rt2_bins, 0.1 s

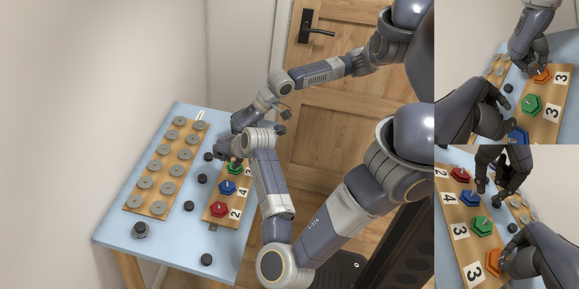R 443 -147 44, 4 4 -100, 78 62 6, 0, tips 15 39 124, 16 56 126, 7 45 63, -10 42 56, -22 42 51. L 445 -23 85, 4 -3 -100, -76 64 -5, 7, tips 15 -31 124, 16 -62 126, 6 -44 74, -10 -40 66, -21 -39 59. Base. Camera 257 710 935, 21 -67 -72, -95 -30 0

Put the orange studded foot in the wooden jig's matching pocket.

0 128 128 128 128 128 128 255 127 120 131 126 135 130 128 128 128 128 128 128 128 128 128 128 128 128 128 128 128 237 128 128 128 128 128 128 128 128 128 128 128 128 128 128 128 128 128 128
